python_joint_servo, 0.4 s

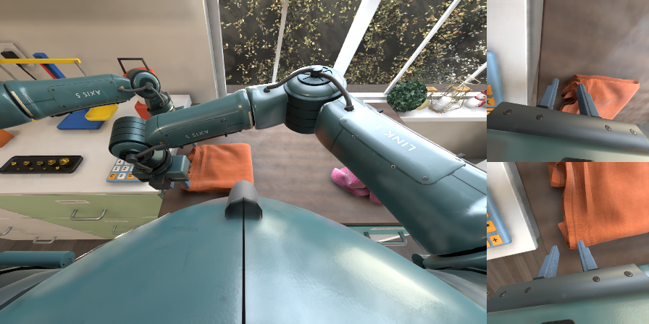R joints 88 -19 -99 82 -98 84 102, 318 183 826, 12 -2 -99, 1 -100 2, 36. L joints 89 48 -101 95 -78 70 44, 473 191 825, -7 -26 -96, 2 -97 26, 36. Torso joints 318. Base. Head 0 54. Camera 102 0 1236, 58 0 -81, 0 -100 0
right.servo_j([1.532, -0.338, -1.733, 1.439, -1.703, 1.460, 1.783])
right.gripper.move(0.036)
left.servo_j([1.561, 0.834, -1.771, 1.653, -1.355, 1.228, 0.769])
left.gripper.move(0.036)
torso.move(0.318)
base.move(0.000, 0.000, 0.000)
head.move(0.001, 0.950)

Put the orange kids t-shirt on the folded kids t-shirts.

right.servo_j([1.589, -0.301, -1.661, 1.495, -1.665, 1.494, 1.792])
right.gripper.move(0.045)
left.servo_j([1.692, 0.723, -1.816, 1.659, -1.402, 1.405, 0.924])
left.gripper.move(0.045)
torso.move(0.317)
